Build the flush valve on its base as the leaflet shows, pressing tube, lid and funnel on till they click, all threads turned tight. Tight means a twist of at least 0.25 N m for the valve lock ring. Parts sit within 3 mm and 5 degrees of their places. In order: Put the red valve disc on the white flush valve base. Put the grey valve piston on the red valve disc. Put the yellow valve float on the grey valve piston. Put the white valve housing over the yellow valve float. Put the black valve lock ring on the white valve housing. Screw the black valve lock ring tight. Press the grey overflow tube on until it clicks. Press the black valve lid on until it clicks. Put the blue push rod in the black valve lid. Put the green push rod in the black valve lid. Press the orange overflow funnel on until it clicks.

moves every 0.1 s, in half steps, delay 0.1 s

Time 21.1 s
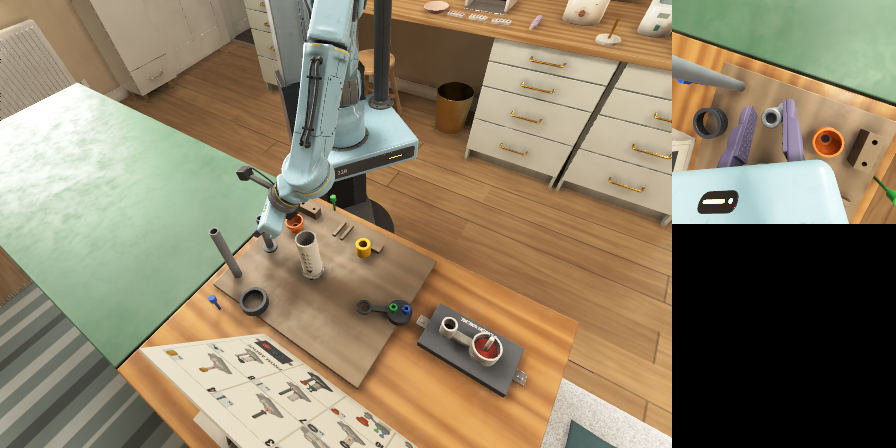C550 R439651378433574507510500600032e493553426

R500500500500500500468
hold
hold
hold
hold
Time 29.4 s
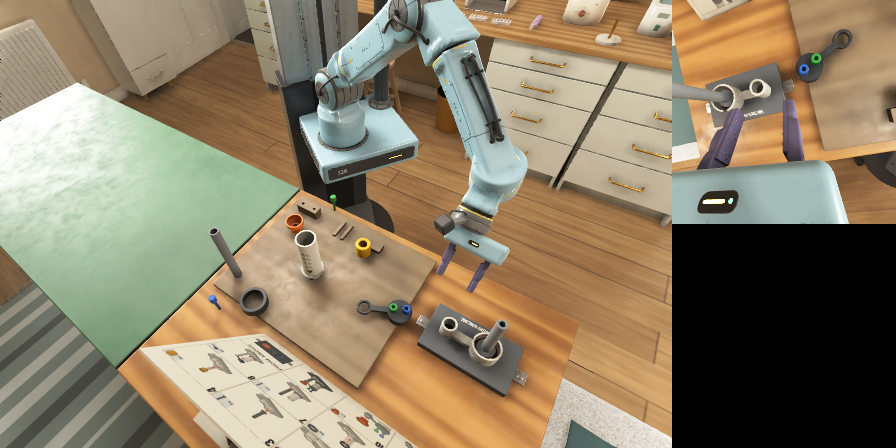C550 R533646334455571445423501564048e528565425

R440528589498556507500
R439530587498556507500
R439530585498556507500
R441532585500554508500
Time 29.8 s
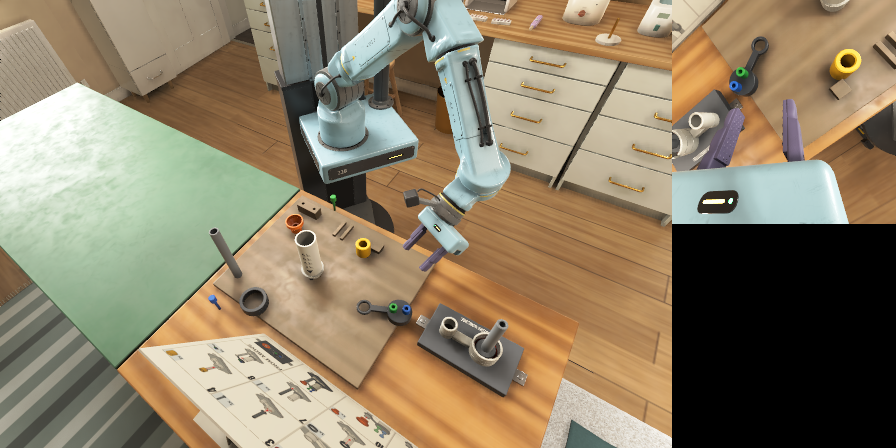C550 R518653356431566470460501592048e533564429

R443532578500548506500
R453528559499534504500
R463524542501520504500
R477516522500510502500
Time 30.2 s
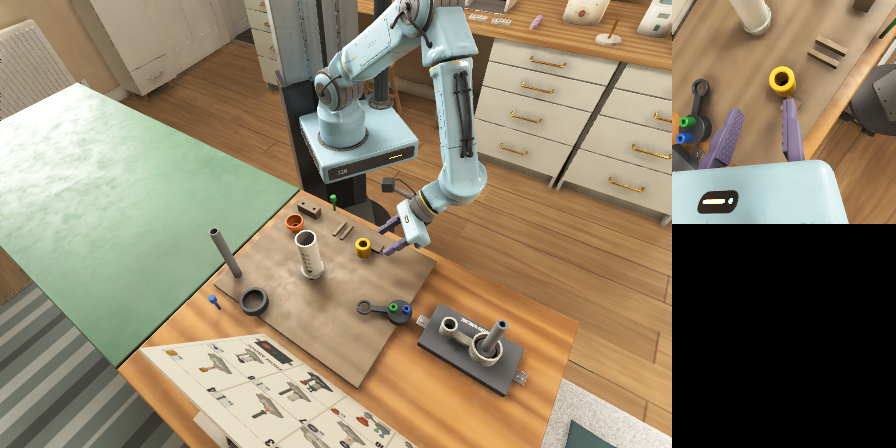C550 R507659371423563491490501599048e534565429

R488510509
R495504503
hold
hold
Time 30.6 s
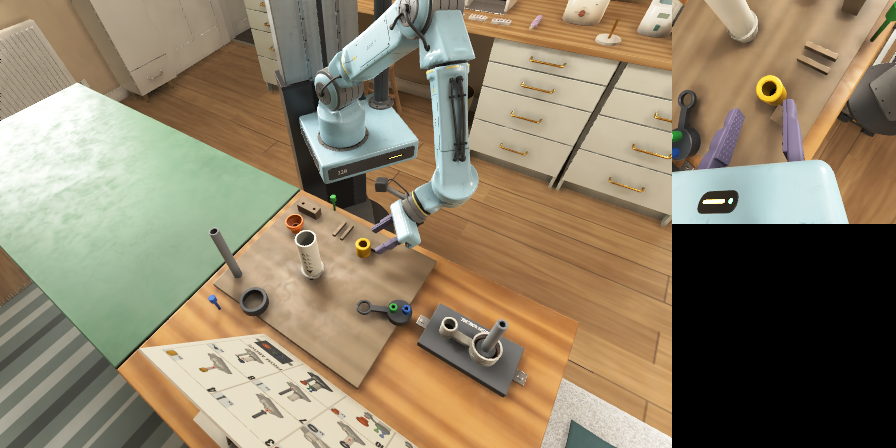C550 R504661373423563494492500600048e533566428

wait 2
R492506500
R482514501
R469524500
R465530499
R470526497
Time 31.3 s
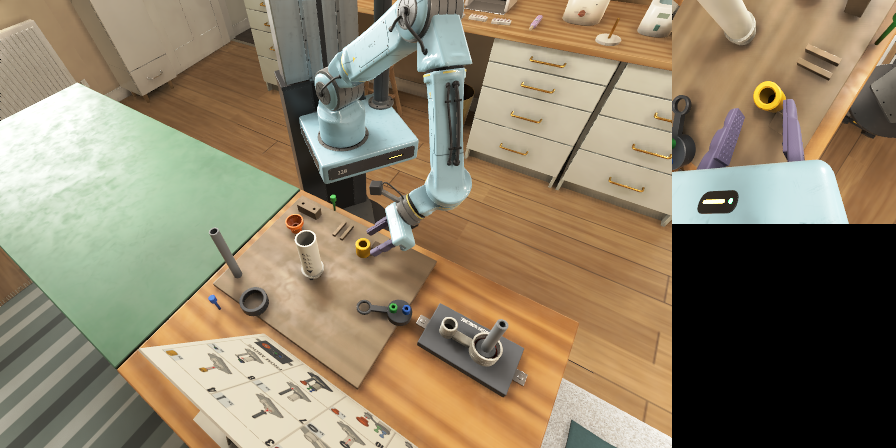C550 R500663373423563494492500600048e533567426

R480516495
hold
R498502499
R500500500
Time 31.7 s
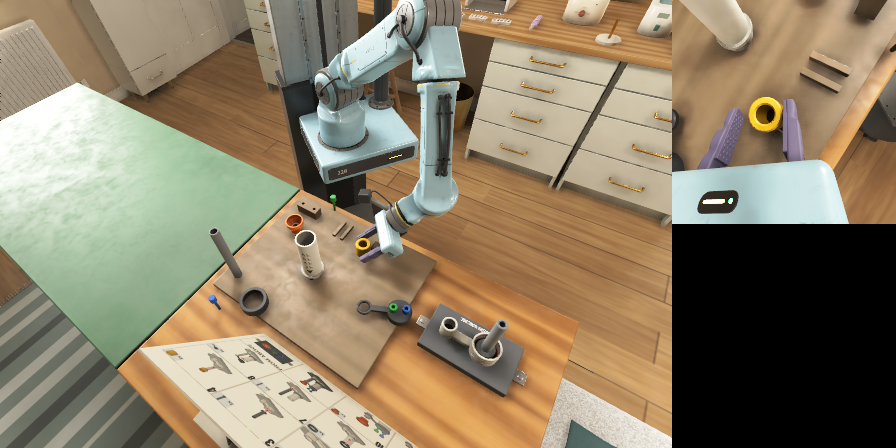C550 R496667372422563494492500600048e532569423

R500500500500500500460
R500500500500500500460
R500500500500500500460
R500500500500500500466
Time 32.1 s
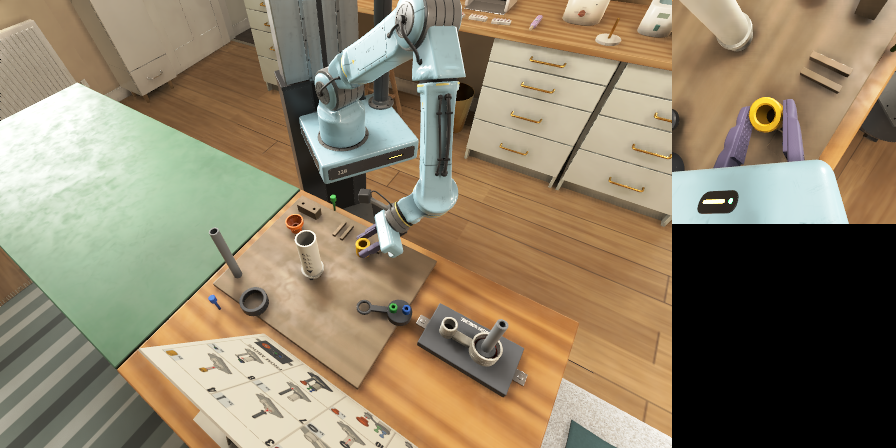C550 R496667372423563494492500600034e532569423

hold
hold
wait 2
R500486500
R503470497
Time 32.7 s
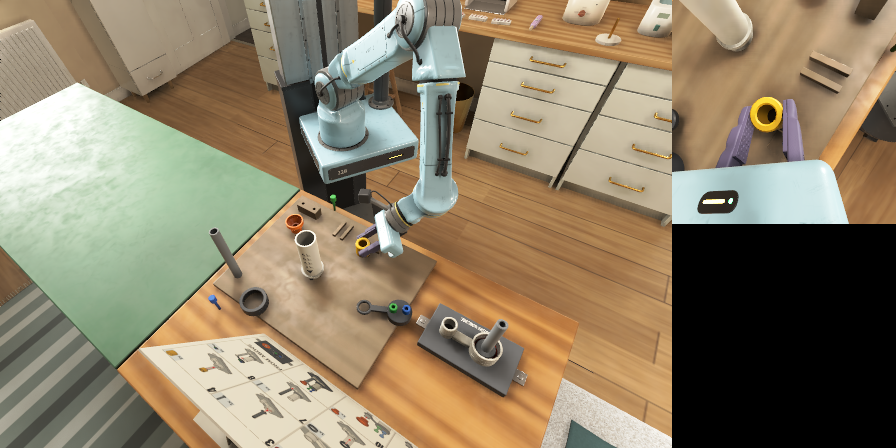C550 R496667372423563494492500600033e532569423

R516450482500494500500
R532436463502484500500
R548434447500476500500
R558440434500468500500
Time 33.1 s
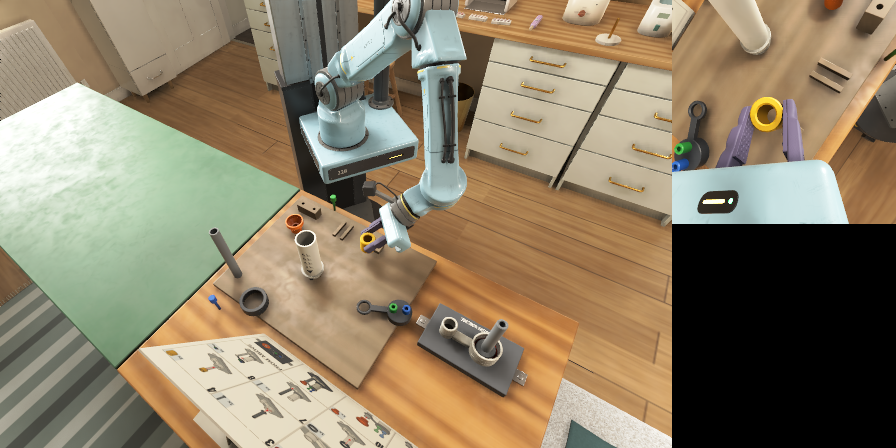C550 R498659369423563491489500599033e530564428

R566446426500464502500
R568450425500464500500
R569456423500464500500
R569458423498464500500
